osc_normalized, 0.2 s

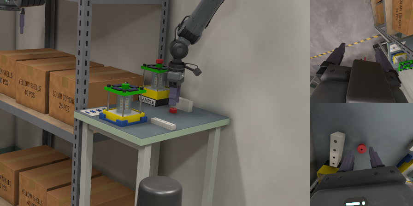R 298 -364 831, 0 0 -100, -87 49 0, 46. L 392 279 1072, 0 0 -100, 0 -100 0, 94. Base. Camera -1610 219 1339, 94 -25 -25, -24 -97 8

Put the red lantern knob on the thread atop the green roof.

[0.004, 0.001, -0.002, 0.000, 0.000, 0.000, 0.02, 0.000, 0.000, 0.000, 0.000, 0.000, 0.000, -1.00, 0.000, 0.000, 0.000]
